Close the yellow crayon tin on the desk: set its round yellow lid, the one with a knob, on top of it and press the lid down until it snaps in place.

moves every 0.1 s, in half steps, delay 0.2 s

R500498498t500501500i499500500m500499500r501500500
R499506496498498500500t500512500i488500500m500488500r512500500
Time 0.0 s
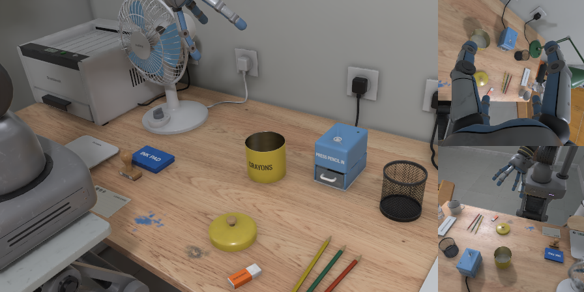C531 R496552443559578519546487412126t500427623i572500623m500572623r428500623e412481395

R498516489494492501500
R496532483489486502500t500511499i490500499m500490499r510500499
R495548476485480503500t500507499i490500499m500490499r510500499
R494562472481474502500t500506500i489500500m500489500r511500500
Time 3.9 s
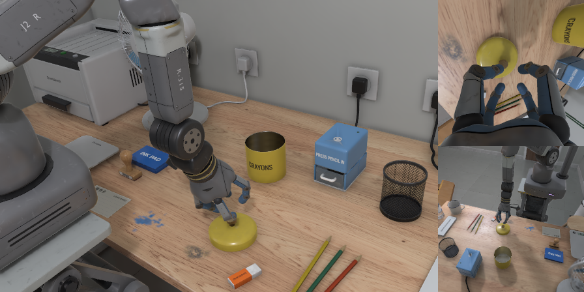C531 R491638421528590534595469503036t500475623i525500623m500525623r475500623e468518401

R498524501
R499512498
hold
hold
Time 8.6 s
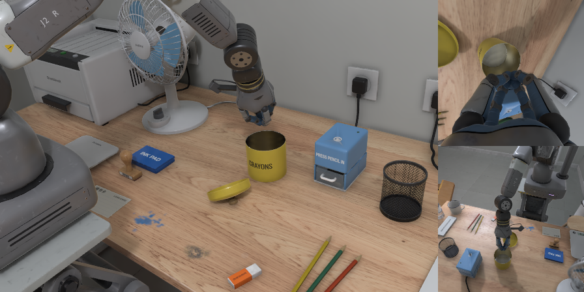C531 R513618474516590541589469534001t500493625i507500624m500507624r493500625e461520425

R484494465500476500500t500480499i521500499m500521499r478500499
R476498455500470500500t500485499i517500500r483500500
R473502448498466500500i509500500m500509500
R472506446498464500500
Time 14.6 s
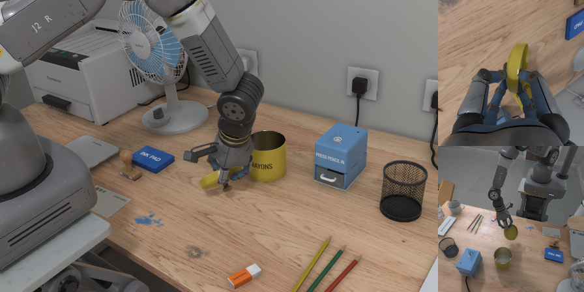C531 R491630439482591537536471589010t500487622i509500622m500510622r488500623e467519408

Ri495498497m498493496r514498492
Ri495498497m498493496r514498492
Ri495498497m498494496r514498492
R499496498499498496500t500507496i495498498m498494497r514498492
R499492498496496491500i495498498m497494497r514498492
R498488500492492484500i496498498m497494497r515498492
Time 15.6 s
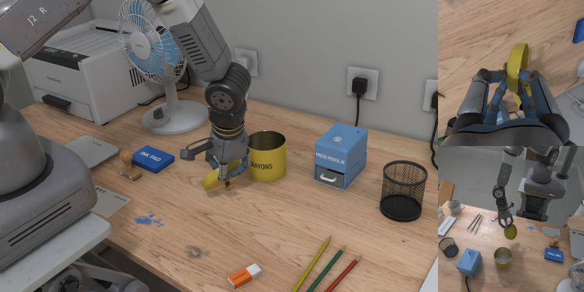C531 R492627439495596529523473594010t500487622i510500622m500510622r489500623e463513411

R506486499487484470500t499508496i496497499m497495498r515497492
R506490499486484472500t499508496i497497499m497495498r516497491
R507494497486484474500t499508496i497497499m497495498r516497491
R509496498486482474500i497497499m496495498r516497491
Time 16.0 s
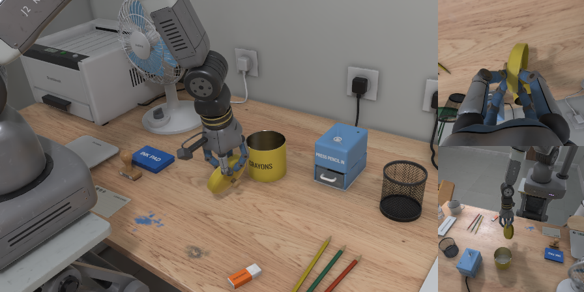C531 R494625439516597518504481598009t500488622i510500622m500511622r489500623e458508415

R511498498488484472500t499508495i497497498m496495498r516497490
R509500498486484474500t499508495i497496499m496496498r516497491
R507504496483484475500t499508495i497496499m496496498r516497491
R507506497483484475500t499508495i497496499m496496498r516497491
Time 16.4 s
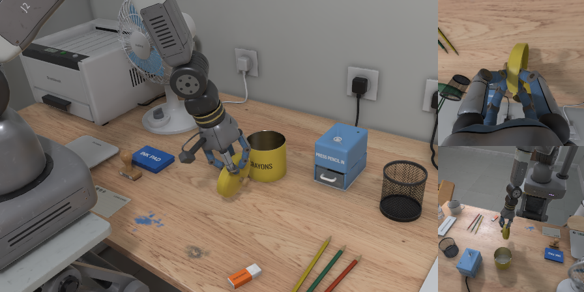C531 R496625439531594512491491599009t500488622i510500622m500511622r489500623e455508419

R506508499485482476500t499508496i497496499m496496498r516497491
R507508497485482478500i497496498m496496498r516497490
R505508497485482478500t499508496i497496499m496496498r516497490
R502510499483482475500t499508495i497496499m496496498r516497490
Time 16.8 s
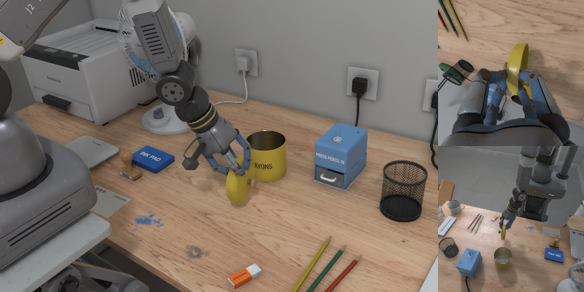C531 R498627438546589505477506597009t500488622i510500622m500511622r489500623e455511424

R502512499483482477500t499508495i497496499m496496498r515497491
R502512499485482478500t499508495i497496499m496496498r515497491
R503512497485482478500t499508496i497496499m496496498r516497491
R503512497485482478500t499508496i497496499m496495498r516497491
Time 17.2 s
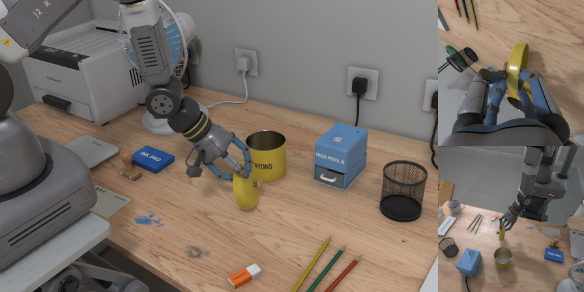C531 R500629438560580502466523591009t500488621i510500622m500511622r489500623e455517429

R500512498485482478500t499508496i497496499m496495499r516497491
R500512498485482478500i497496499m496496499r516497491
R500512498485484478500t499508495i497496499m496496498r516497490
R500512498485484478500t499508495i497496498m496495497r517497490
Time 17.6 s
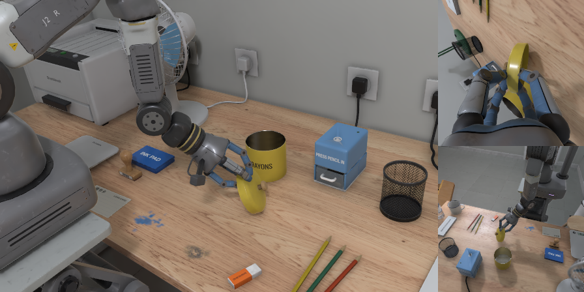C531 R500632438572569503459539582009t500488622i510500622m500511623r489500623e456525434

R500512498485484476500t499509495i496496499m496495498r517497490
R499512498487484478500t499509495i496496498m496495497r517496490
R499510498490486481500t499509495i496496498m496495497r516496490
R500508498493490486500t499509495i496496498m496495497r517496490
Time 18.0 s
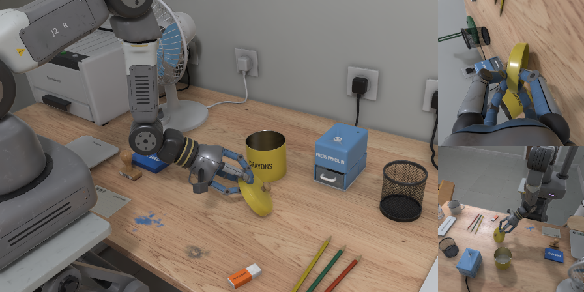C531 R500635438582556505458555572009t500488622i510500622m500511622r489500623e456535438

R501506496494494490500t499509495i496496499m496495498r516496490
R499504498497498495500t499509495i496496499m496495498r516496491
R499502498t499509495i496496499m496495498r516496491
Rt499509495i496496499m496495498r516496491
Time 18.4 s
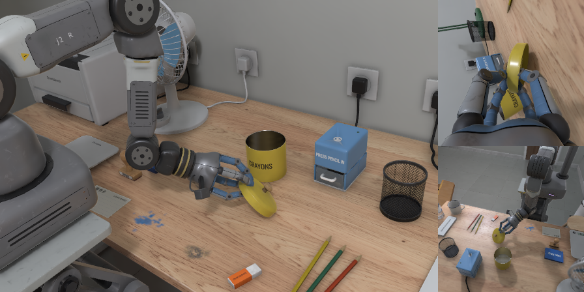C531 R501637438586550507459562567010t500488622i510500622m500511622r489500623e457540440

Rt499509495i496496499m496494498r516496491
Rt499509495i496496498m496494497r517496490
Rt499510494i494496497m496492496r518496489
R500500498t499509495i494497497m497493497r515498491
R495504497500500502500t500503498i498499499m499497499r506499497
R488510497501500506500t500499500i501500500m500501500r499500500
R484514496500500508500t500497500i503500500m500503500r497500500
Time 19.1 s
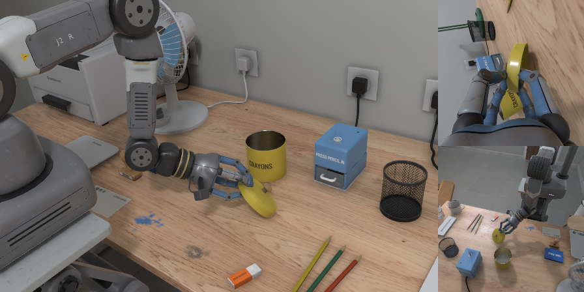C531 R500637438586550507459561567009t500488622i510500622m500511622r489500623e456541440

R482516496498500508500t500495500i505500500m500505500r496500500
R482518498500500510500t500487501i514500501m500512500r487500500
R480520497499500512500t500485501i516500500m500513499r486500500
R479520495499500514500t500484502i516500500m500513499r486500500
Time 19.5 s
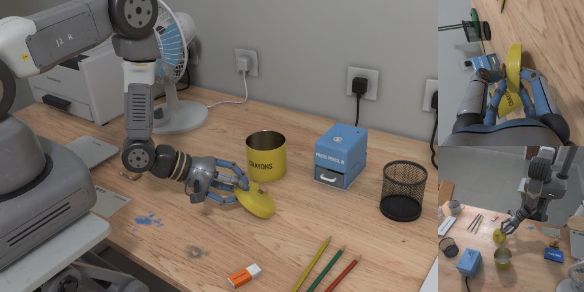C531 R497640438584554507456560567018t500485621i514500622m500516623r485500623e455542441

R481518495499500512500t500497501i507500500m500506500r495500500
R482518496499500512500t500503501i500500501m500500501r500500501
R482518498499500514500r503500500
R484516498499500514500
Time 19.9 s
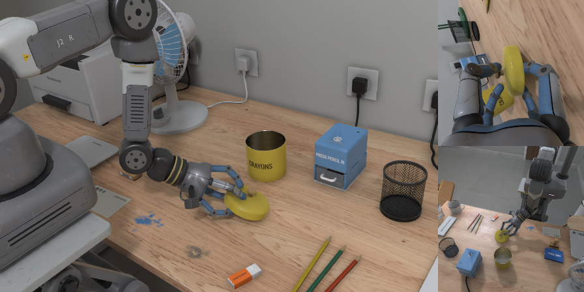C531 R492645437578562506450556567042t500472623i528500623m500528623r472500623e455542442

R484516496499500514500i499500500
R484514496500500516500t500505498i494500498m500492497r508500498
R482510496500500516500t500508497i488500495m500485494r514500496
R481508495498498518500i485500494m500482493r516500495
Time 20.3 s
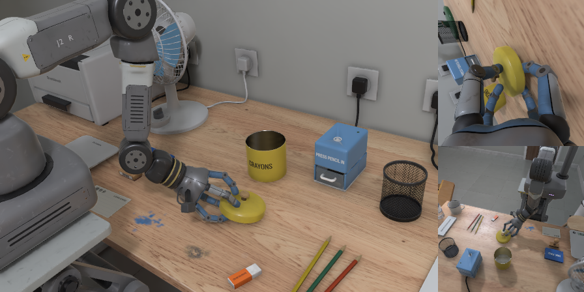C531 R490648437573568506446552567044t500474623i529500624m500531625r470500623e455542441

R477510494495498519500t500512496i482500493m500478492r521500494
R474510496495498521500t500513495i481500492m500477491r522500493
R470508495497498522500r524500493
R466508494496498524500m500476490
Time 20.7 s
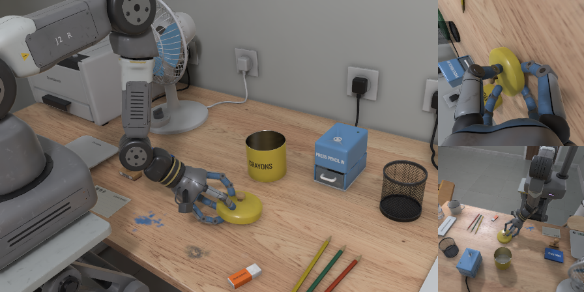C531 R487649437568573505443548567044t500474623i528500624m500532625r467500623e455539441

R466506494495496521500
R475506494496496518500
Rt500509497i485500494m500476491r525500493
Rt500504499i494500497m500483494r518500496
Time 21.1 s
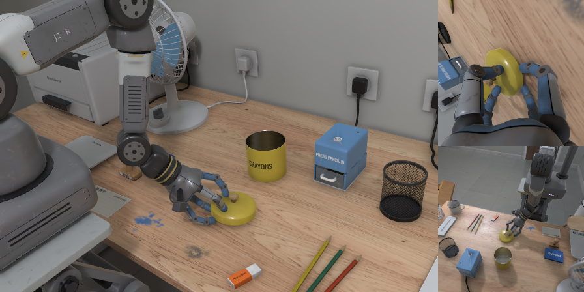C531 R482649437561579505439543567044t500477622i525500623m500534626r464500624e454537441

hold
hold
R495500497t500501500i498500499m500487495r514500497
R502490499t500490502i510500502m500506500r496500501
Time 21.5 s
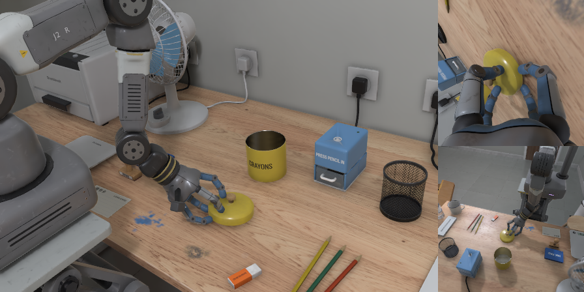C531 R481650436559581505438542566038t500478622i522500622m500529624r469500623e454536441

R502488499t500483502i517500503m500516502r484500502
R499490498t500485501i516500502m500516502r484500502
R494492499
R490494498r495500500
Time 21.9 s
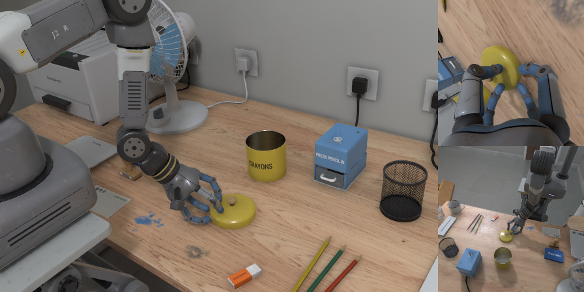C531 R481649437557582505437541566050t500468623i531500623m500531623r469500623e454534440

R490492498
R492490498
R495488497
R497486497
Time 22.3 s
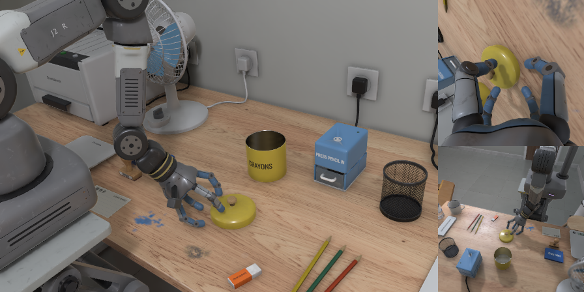C531 R479647437557582505436541565062t500462623i538500623m500538623r462500623e453533441

R499488498
hold
hold
hold
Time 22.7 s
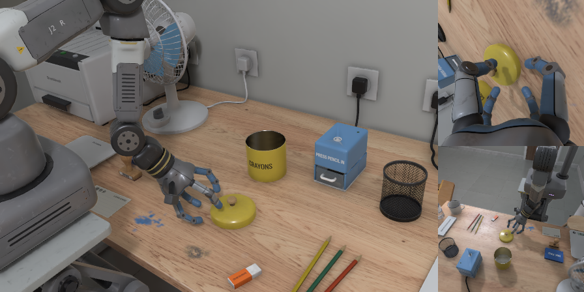C531 R479645436557582505436541565063t500462623i538500623m500538623r462500623e452531441

hold
R500494498496500501500t500505500i495500500m500495500r505500500
R502488499490502500500t500512500i488500500m500488500r512500500
R506480501485504501500t500512500i488500500m500488500r512500500
R507474504485506505500t500503499i495500499m500495499r504500499
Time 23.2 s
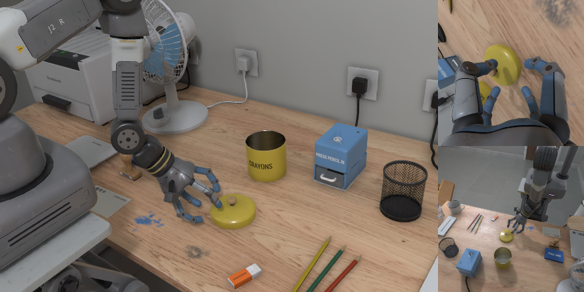C531 R479644436557582501437543564054t500467623i534500623m500534623r466500623e451530441

R514472503488512507500t500507498i490500497m500489497r510500497
R522474503491518510500t500503499i497500499m500496499r503500499
R528478505497522514500t500507499i491500498m500491498r509500498
R527482506505524515500t500509497i488500496m500488496r512500496
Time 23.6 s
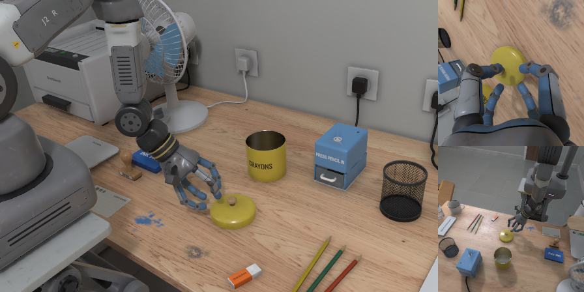C531 R482639437552584488440546565034t500475622i524500622m500523622r476500622e449523440

R530486505510524517500t500500501i499500500m500499500r501500500
R528492503514524518500t500496502i506500502m500507502r495500502
R524494504516522518500m500509503
R520496503517518516500m500506502r495500502
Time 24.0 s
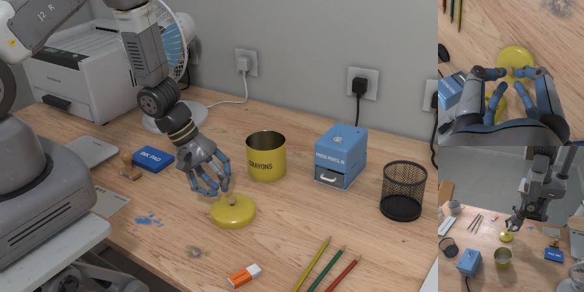C531 R488637438539591485448535578027t500478622i520500621m500519621r480500621e452519434

R515498499514514511500
R506500499511508507500t500499500i501500501
R502500499505504503500
hold
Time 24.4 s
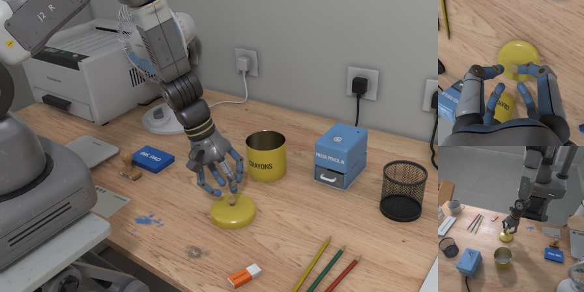C531 R491637439529595492454521586036t500475623i525500623m500525623r475500623e456518430

hold
hold
R501506496
R501514496
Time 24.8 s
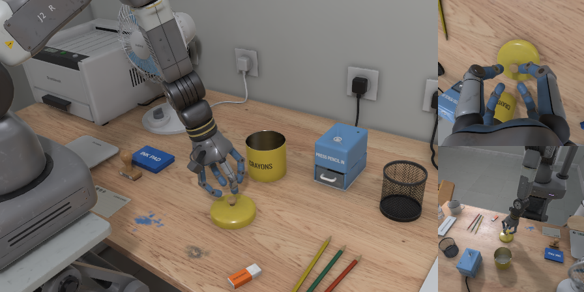C531 R491637439528596492455521587037t500475623i525500623m500525623r475500623e456518429

R501522496
R501528496
R501524496
R500514498
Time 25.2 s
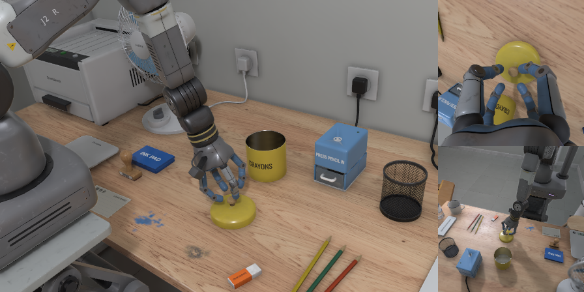C531 R491642439528596492455521587037t500475623i525500623m500525623r475500623e458522430

R499506498
R498502500
hold
R500498498
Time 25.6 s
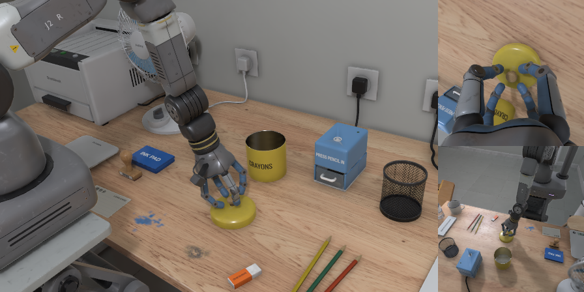C531 R491644439528596492455521587037t500475623i525500623m500525623r475500623e459525431

hold
hold
R499500498t500505500i494500500m500495500r504500500
R499502498
R500504498t500505500i494500500r504500500
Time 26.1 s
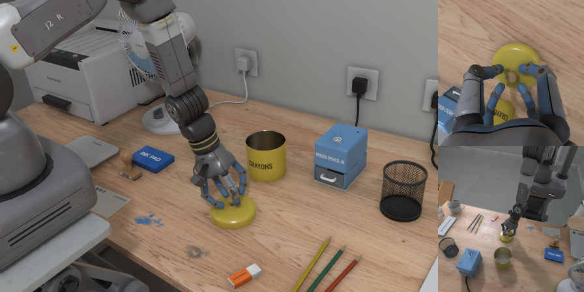C531 R491645439528596492455521587035t500476623i524500623m500524623r476500623e459525431

R500504500t500505500i494500499m500495500r504500500
R498504500t500505500i494500500m500495500r504500500
R499504498t500505500i494500500m500495500r504500500
R500504498t500505500i495500500m500495500r505500500
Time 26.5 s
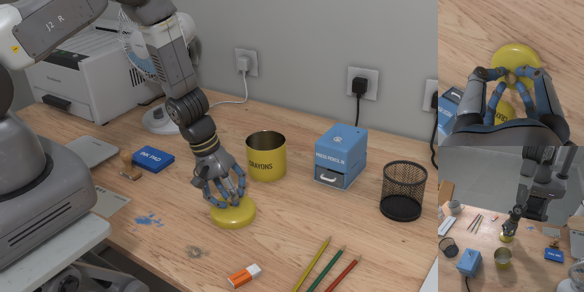C531 R491646439528596492455521587022t500482623i517500623m500518623r480500623e459526431

R500506498t500499500i495500500m500495500r505500500
R500508498t500499500i499500500m500495500r499500500
R500510498t500505497i494500497m500495497r506500497
Rt500511495i489500494m500490494r512500494
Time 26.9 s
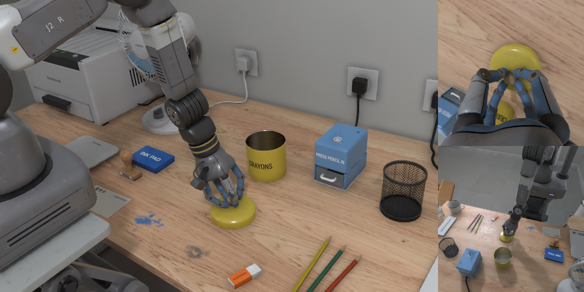C531 R491646439528596492455521587018t500483624i513500623m500514623r482500624e459526431

Rt500514493i484500491m500486492r517500491
Rt500513494i486500492
hold
R500504498i487499493r516499492
R500496500i487499493r516499492
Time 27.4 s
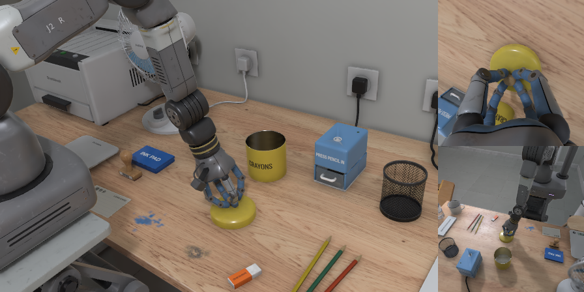C531 R491647439528596492455521587014t500485623i512500622m500513622r484500622e459527431

R500486500
R500470500
R501452502500498500500
R504438507500496500500
